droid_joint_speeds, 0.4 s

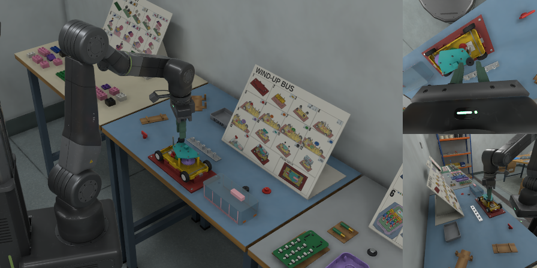R joints -37 20 95 0 65 35, 420 192 919, 0 0 -100, -5 100 0, 29. Torso joints 337. Base. Camera 130 -1336 1980, 19 80 -57, 97 -23 0

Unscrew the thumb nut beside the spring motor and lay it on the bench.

[0.00, 0.08, 0.08, 0.00, -0.17, 0.51, 1.00, 0.000, 0.000, 0.000, 0.000]
